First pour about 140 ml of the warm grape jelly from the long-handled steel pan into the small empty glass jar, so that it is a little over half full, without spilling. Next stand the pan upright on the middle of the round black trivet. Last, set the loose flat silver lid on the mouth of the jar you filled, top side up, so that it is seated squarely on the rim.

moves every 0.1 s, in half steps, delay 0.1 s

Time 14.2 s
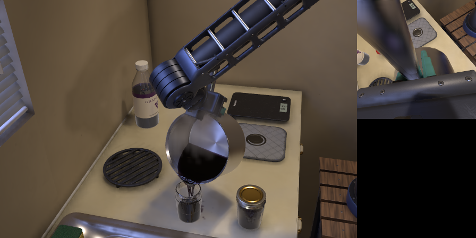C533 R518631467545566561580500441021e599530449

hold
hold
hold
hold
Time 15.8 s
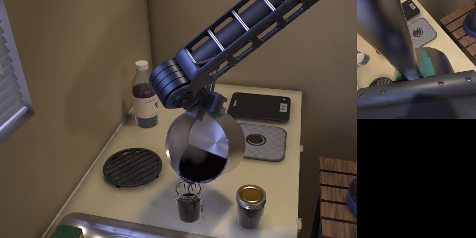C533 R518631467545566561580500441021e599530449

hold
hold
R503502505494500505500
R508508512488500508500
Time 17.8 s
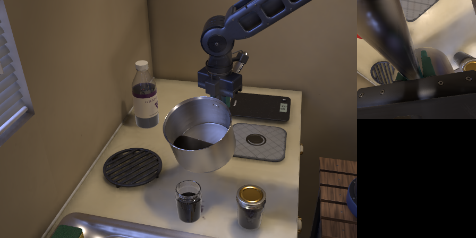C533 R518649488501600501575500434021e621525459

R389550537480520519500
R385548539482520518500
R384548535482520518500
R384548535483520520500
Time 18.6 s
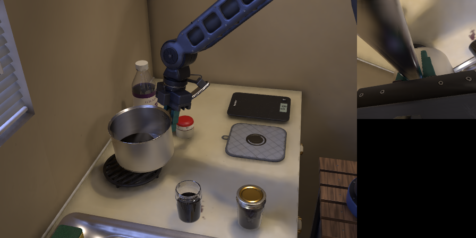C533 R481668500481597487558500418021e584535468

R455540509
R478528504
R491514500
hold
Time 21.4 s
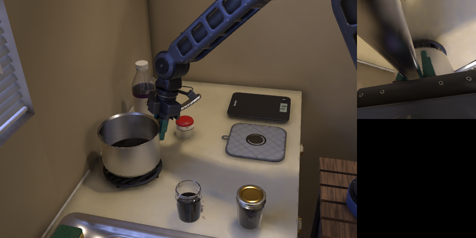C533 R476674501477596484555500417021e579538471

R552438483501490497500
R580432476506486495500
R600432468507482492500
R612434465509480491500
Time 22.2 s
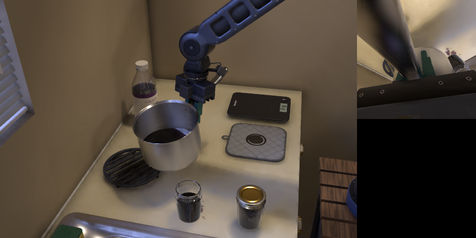C533 R508654492494600495571501429021e611527462

R606438457515480486500
R589442458519484484500
R567448460522486482500
R541456466522490482500
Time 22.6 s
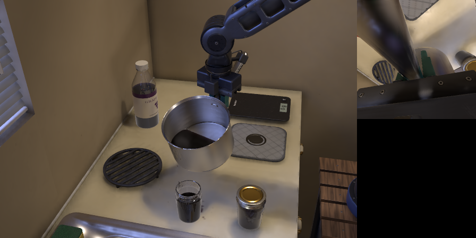C533 R524645485505599509578501438021e627524458

R523462466522494482500
R507468470522496482500
R497472468522498482500
R488476470522498482500
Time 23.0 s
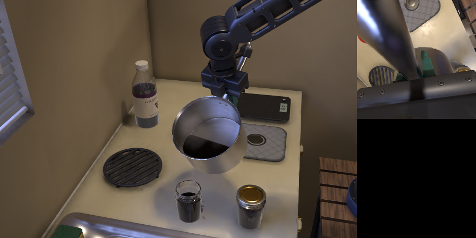C533 R527640480518595525580501440021e627524457

R483480470524500481500
R480480470524500481500
R478484469524500481500
R479484470522500482500
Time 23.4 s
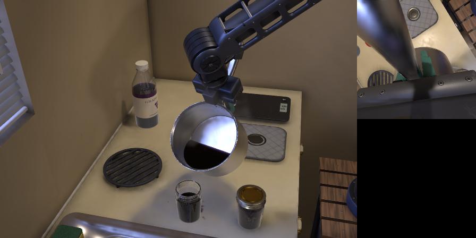C533 R524637475529586541580501440021e616526455

R480486472520500486500
R484486477516500488500e446510480
R486486480513500491500e455510482
R487486482510500493500
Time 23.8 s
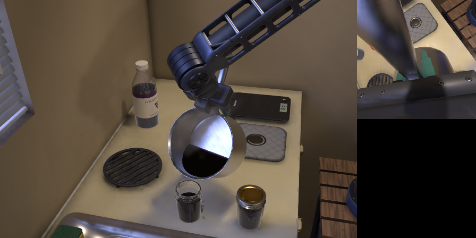C533 R521636471537577551580501440021e607527453

R490484485508500494500
R491484487508500494500
R491482487510500493500
R492484488509500496500
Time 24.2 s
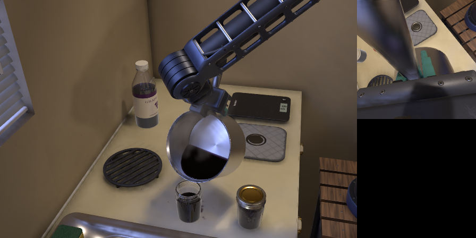C533 R520633469541572556580501440021e603528451

R493488490505500497500
R496492493502500499500
R497494495499500498500
R498494496499500498500
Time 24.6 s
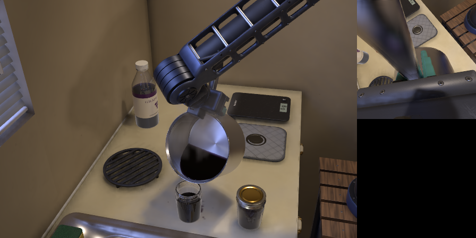C533 R519632468543569558580501441021e601529450

hold
R499494498500500500500
hold
hold
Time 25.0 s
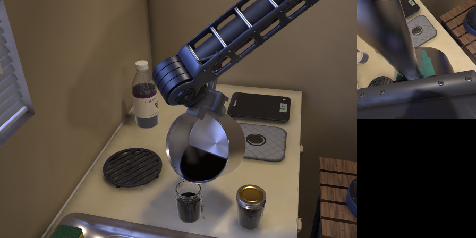C533 R519632468543568559580500441021e600529450

R500496500
hold
hold
hold
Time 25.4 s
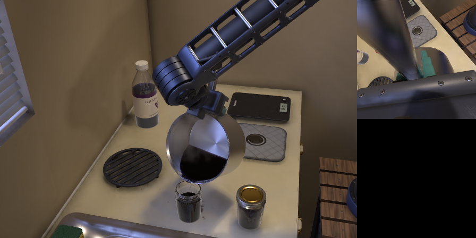C533 R519632468543568559580500441021e600529450

hold
R498494496500500500500
hold
R497494495502500499500
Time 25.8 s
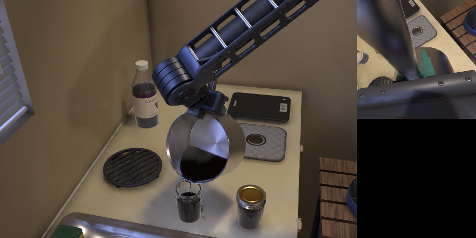C533 R519632468544568559580500441021e600529450

R496494497
R496494497
R496494497500500500500
R498492496
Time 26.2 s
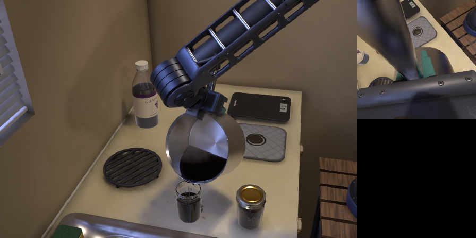C533 R518632468544567560580500441021e599529450

R497492495501500497500
R497492495
R497492495502500499500
R497492495502500499500
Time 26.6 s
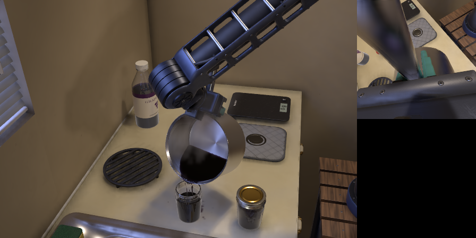C533 R518631467545565561580500441021e598530449

R497492495502500499500
R496494496502500499500
hold
R498494496502500499500
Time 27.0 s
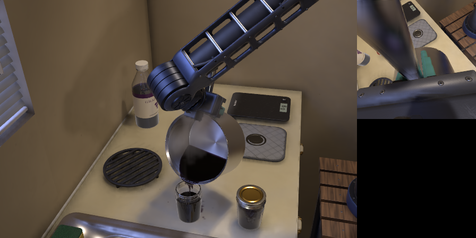C533 R517631467546564562580500441021e597530449

R498492496
R497492495
R498492496500500500500
R498494496
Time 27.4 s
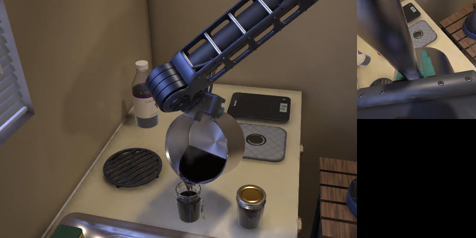C533 R517630466546563563580500441021e596530449

hold
hold
R500498500
R504502504494500505500
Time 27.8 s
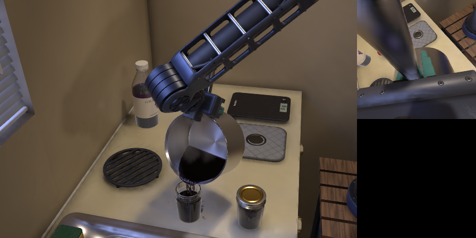C533 R517630466546562563580500441021e596530449

R510508511487500509500
R516514519480500514500
R519520524476500519500
R520522526474500520500
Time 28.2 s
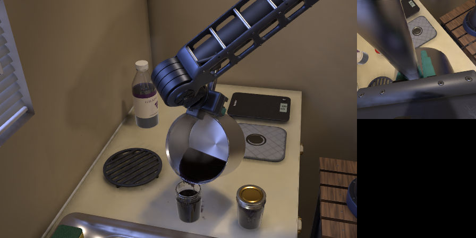C533 R519633469542571557580500441021e602529451

R520522526472500520500
R520520528470500521500
R520516528468500525500
R521510530466500526500
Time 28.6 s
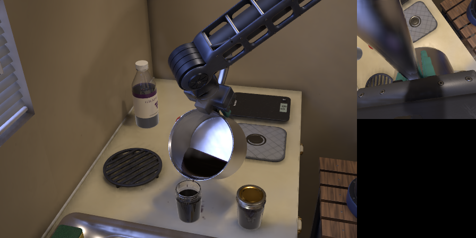C533 R523638474533584544580500441021e612526454

R521508530464500527500
R520508530464500527500
R517510530464502527500
R506514530466504526500
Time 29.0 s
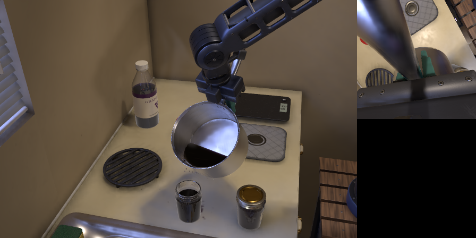C533 R526641479519595525581499441021e625525457

R494520532467506528500
R469528536467508528500
R446538540467512528500
R418544541470516526500
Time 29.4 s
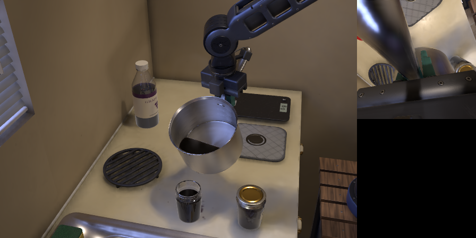C533 R523646485505600506578500437021e626525458

R401548543474520524500
R388550540478522520500
R384552540480522519500
R382552536482520518500
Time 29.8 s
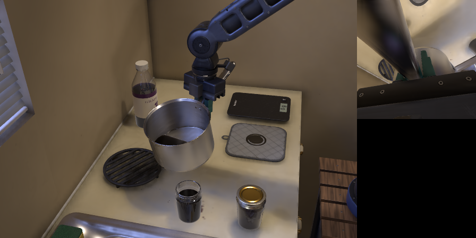C533 R505655492493600494569500428021e607527462

R382550536483520520500
R384550533485520519500
R393552531485520519500
R407554524487516515500
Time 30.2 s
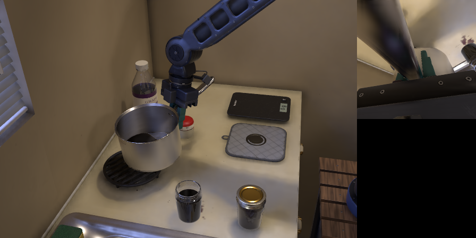C533 R485665498483598487560500420021e589533467

R427552518489512514500
R453542510
R478530504
R491514500
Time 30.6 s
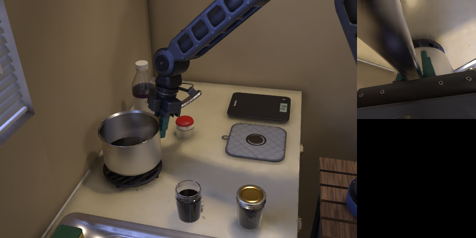C533 R476674501478596485555500417021e578538471

hold
hold
hold
hold
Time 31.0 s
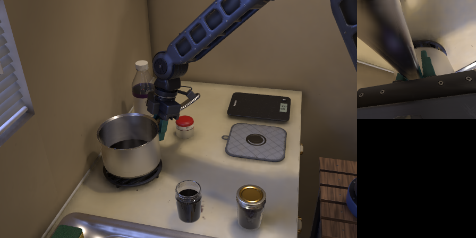C533 R476675501478596485555500417021e577539471

R499494498496500506500
R499494498495500507500
hold
R500492500496500506500
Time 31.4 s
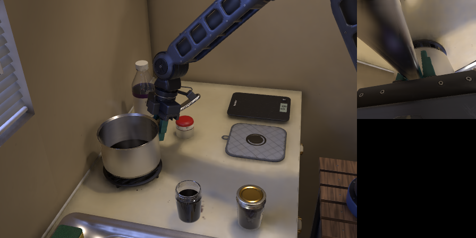C533 R476675501477596484556500417021e578539472

hold
hold
R500494500496500506500
hold
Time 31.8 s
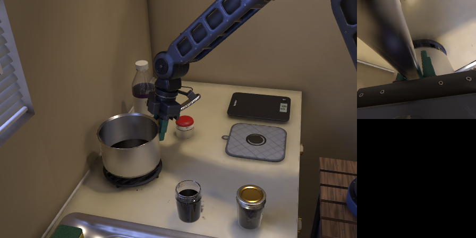C533 R476675501477596484555500417021e578538472

R500496500
R499500498
R499508498496500506500
R502512499495500507500
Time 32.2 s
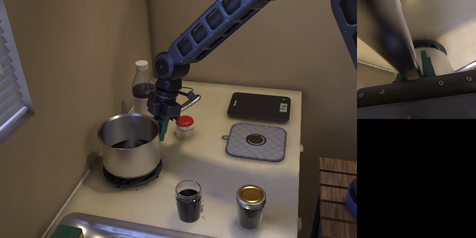C533 R475676501476596484555500417021e577539472

R502514499
R502514499495500507500
R499514498
R500516500499500503527
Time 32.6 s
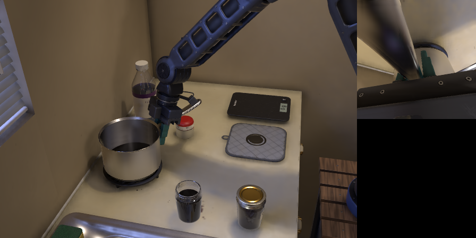C533 R476680501474595483555500417021e576540474

hold
hold
R500506500
hold
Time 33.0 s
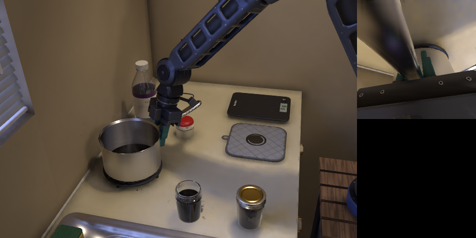C533 R476681501474595483555500417039e576540474

hold
hold
hold
hold
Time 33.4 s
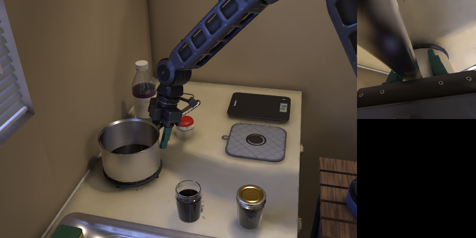C533 R476680501474595483555500417048e576540474

R503494501
R507480505
R513456509
R520432513
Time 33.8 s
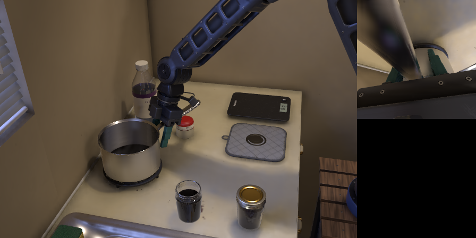C533 R477677501474595483555500417048e578539474

R526408516
R534392519500500500540
R556396519
R580410521
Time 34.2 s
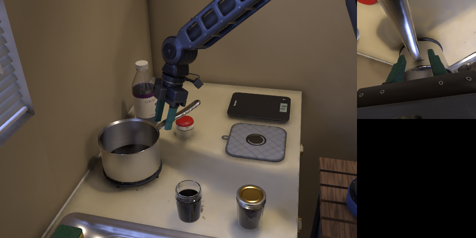C533 R482661504474595483555500417048e591533471

R605434522503500496500
R620454521505500491500
R631474520509500487500
R635486520513500480500
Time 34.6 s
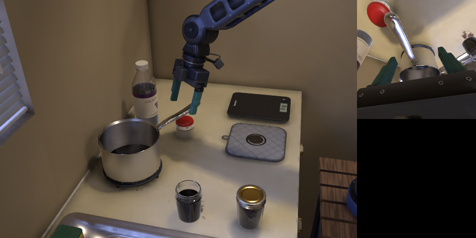C533 R502651508477596485555501417088e608527467

R638498521515500477500
R638508521518500473500
R631528522517500476500
R624548521516500479500
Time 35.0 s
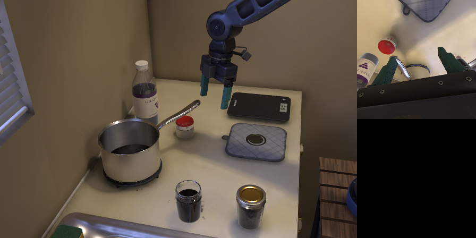C533 R525652512490599495555501417088e622525463

R612572518512500483500
R601586515509500487500
R587600513
R574608510504500494500
